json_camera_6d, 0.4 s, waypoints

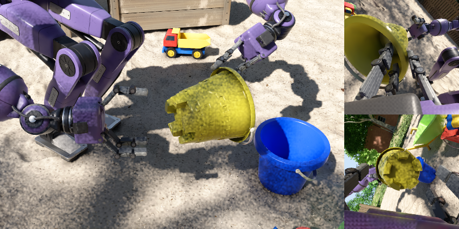R -59 13 757, 100 1 9, -4 91 41, 128. L 134 -118 851, -73 59 -34, -60 -80 -9, 27. Camera 796, 1 -84 -55
{"right": {"position": [-0.059, 0.013, 0.757], "rotation": [0.074, 0.409, -0.909, -0.042, 0.912, 0.407], "gripper": 0.128}, "left": {"position": [0.134, -0.118, 0.851], "rotation": [0.329, -0.135, -0.935, -0.596, -0.797, -0.095], "gripper": 0.027}}

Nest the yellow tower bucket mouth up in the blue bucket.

{"right": {"position": [-0.086, 0.019, 0.742], "rotation": [0.074, 0.409, -0.910, -0.042, 0.913, 0.407], "gripper": 0.128}, "left": {"position": [0.173, -0.137, 0.852], "rotation": [0.075, -0.141, -0.987, -0.722, -0.690, 0.044], "gripper": 0.022}}
